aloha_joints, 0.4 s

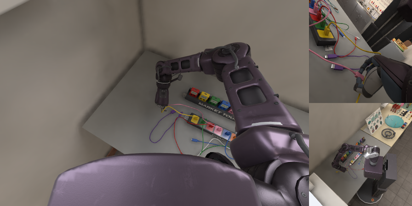R joints 81 14 -123 73 -53 75 49, 393 -50 847, -3 1 -100, -100 6 3, 3, tips 14 27 90, 17 48 92, 5 37 53, -8 35 48, -18 34 43. Torso joints 731. Base. Head 0 63. Camera 115 -2 1432, 45 0 -89, 0 -100 0
[1.408, 0.250, -2.149, 1.279, -0.926, 1.314, 0.849, 0.04, 0.014, 0.027, 0.090, 0.017, 0.048, 0.092, 0.005, 0.037, 0.053, -0.008, 0.035, 0.048, -0.018, 0.034, 0.043, 0.731, 0.000, 0.000, 0.000, -0.001, 1.099]

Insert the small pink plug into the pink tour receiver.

[1.429, 0.249, -2.178, 1.250, -0.881, 1.339, 1.021, 0.00, 0.015, 0.034, 0.087, 0.017, 0.040, 0.088, 0.005, 0.037, 0.053, -0.009, 0.035, 0.047, -0.018, 0.035, 0.042, 0.731, 0.000, 0.000, 0.000, 0.002, 1.098]
